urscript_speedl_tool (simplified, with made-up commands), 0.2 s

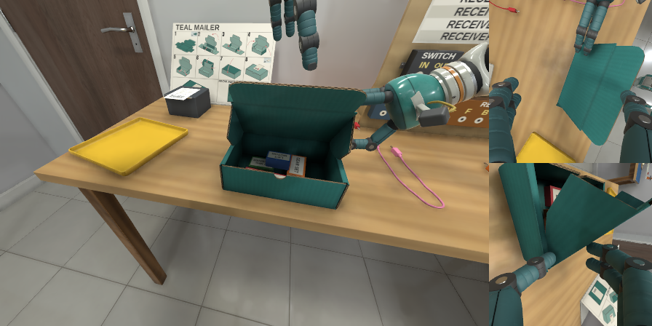R 181 172 318, -78 60 20, -58 -80 14, 39, tips 0 -28 144, 12 28 146, -12 28 147. L 74 22 325, 26 95 16, 7 15 -99, 126, tips 0 76 146, 12 -74 146, -12 -74 146. Base. Head 12 38. Camera 272, 0 62 79, 100 0 0

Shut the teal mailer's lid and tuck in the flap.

right: speedl(in_tool([0.000, 0.000, 0.000, 0.00, 0.00, 0.00]), a=5)
right: rq_move(136)
right: set_thumb([0.000, 0.000, 0.000])
right: set_index([0.000, 0.000, 0.000])
right: set_middle([0.000, 0.000, 0.000])
left: speedl(in_tool([0.072, 0.022, 0.083, -0.02, -0.13, 0.19]), a=5)
left: rq_move(0)
left: set_thumb([0.000, 0.000, 0.000])
left: set_index([0.000, 0.000, 0.000])
left: set_middle([0.000, 0.000, 0.000])
set_base([0.000, 0.000, 0.00])
set_head([0.00, 0.00])
